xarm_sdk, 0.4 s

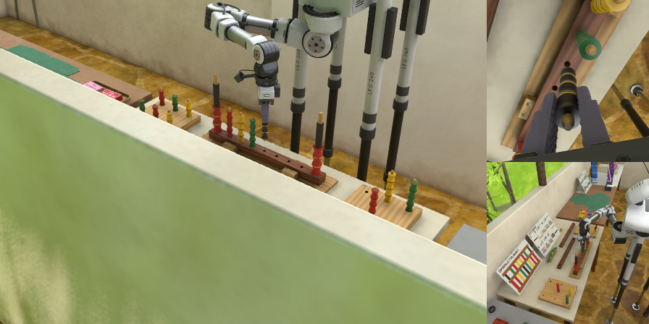R 537 -4 173, 0 0 -100, -76 -64 0, 20. Base. Camera 1873 991 1139, -64 -52 -57, -63 78 0
arm.set_servo_cartesian([537.4, -4.3, 172.8, 179.9, 0.0, -49.9])
arm.set_gripper_position(155)
base.move(0.0, 0.0, 0.0)

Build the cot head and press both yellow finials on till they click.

arm.set_servo_cartesian([537.8, -4.1, 157.9, 179.9, 0.0, -49.9])
arm.set_gripper_position(0)
